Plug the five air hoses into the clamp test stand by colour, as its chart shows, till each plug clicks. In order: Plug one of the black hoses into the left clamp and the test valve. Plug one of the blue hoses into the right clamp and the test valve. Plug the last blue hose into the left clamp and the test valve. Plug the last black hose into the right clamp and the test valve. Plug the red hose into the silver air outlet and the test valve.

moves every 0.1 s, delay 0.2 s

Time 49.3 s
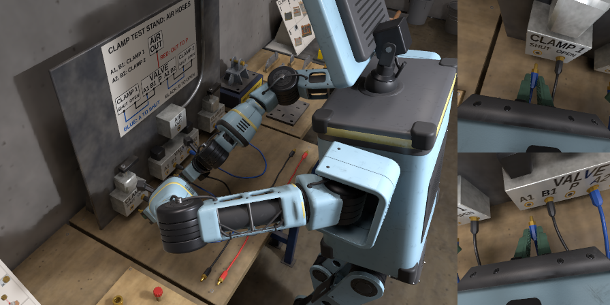C542 R463755501446578532551500586014e549677525 L439755461447578533552500585014e481667380

L498500501
hold
hold
R500500501
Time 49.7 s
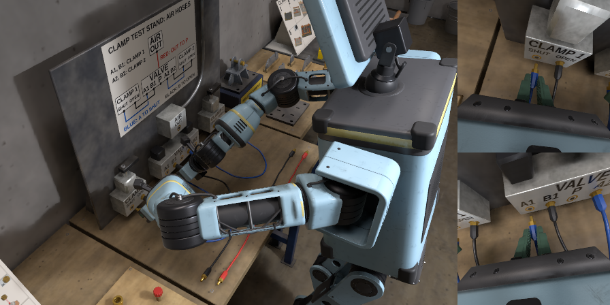C542 R461755502446578532551500586014e549678523 L437755462447578533552500585014e481668382

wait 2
R498499501 L498500500
R496499503 L496500501
R494499504 L494500503
R493500504 L493500504
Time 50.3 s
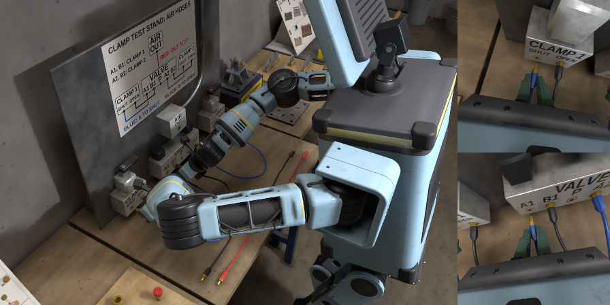C542 R460755503446578532552500586014e549678523 L436755462447578533552500586014e481668382

R493500504 L493500504
R493500504 L494500504
R494499503 L495500503
R496500503 L496500502
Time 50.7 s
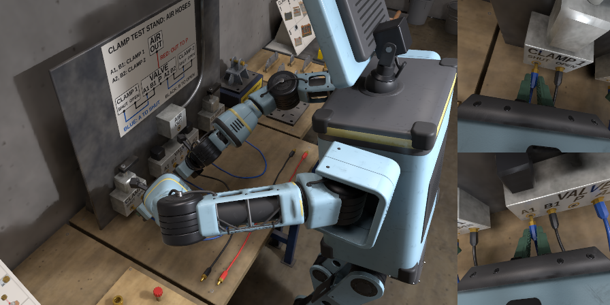C542 R458755505446578532552500586014e548679521 L433755463447578533552500586014e481668384

L497500502
hold
hold
R494500504 L495500504
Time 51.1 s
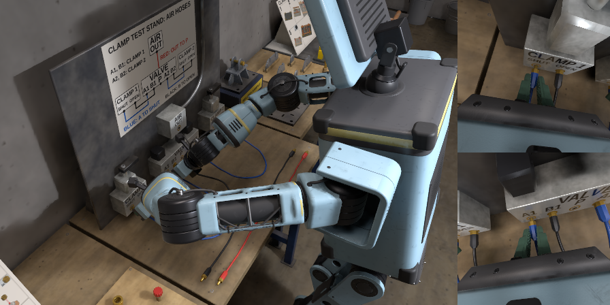C542 R457755505447578532552500586014e548680520 L432755464447578532552500586014e481668386

R491500506 L491500506
R489499507 L489500507
R487500508 L488500508
R488500508 L488500508
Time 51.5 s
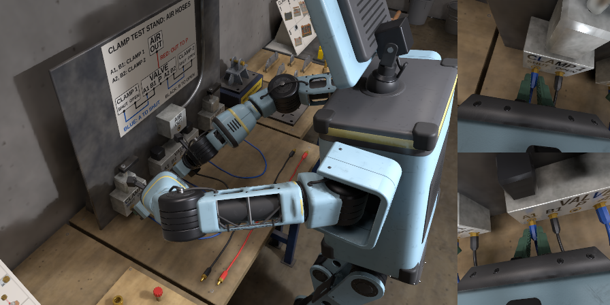C542 R456755506447579532552500586014e548681519 L431755464447579532552500586014e480668387

L491500506
R495500503 L496500503
R499499501 L500500501
R502499499e502500509 L503500499
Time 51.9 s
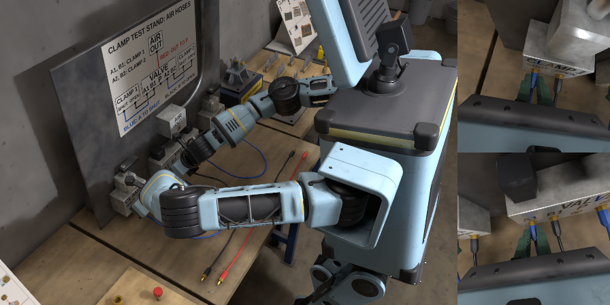C542 R455755506448579532552500586014e548682517 L430755465448579532552500586014e480668389

R505499498e502501508 L505500498
L505500498
hold
hold
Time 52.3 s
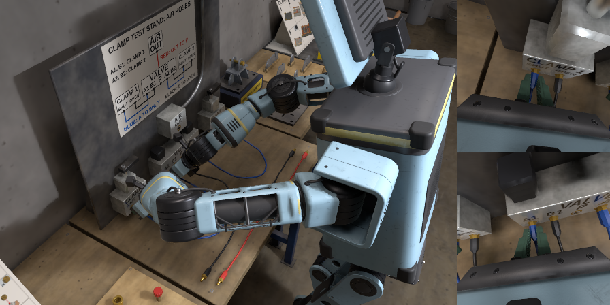C542 R455755506446578532551500586014e548682520 L430755465446578533552500586014e480668387

R505499497500500499516 L505500498499500499516
hold
R504499497
R500499501500501500500
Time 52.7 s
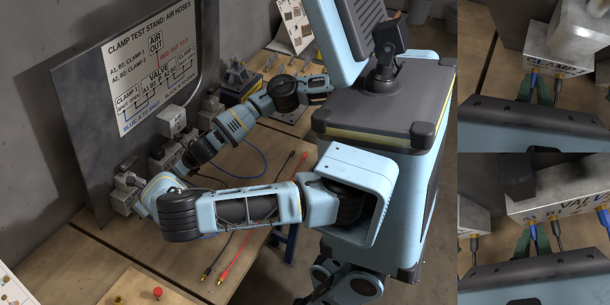C542 R455755506446578532551500586023e549682520 L431756465447578532552500586020e480668387

L499500500500500500500
hold
hold
hold
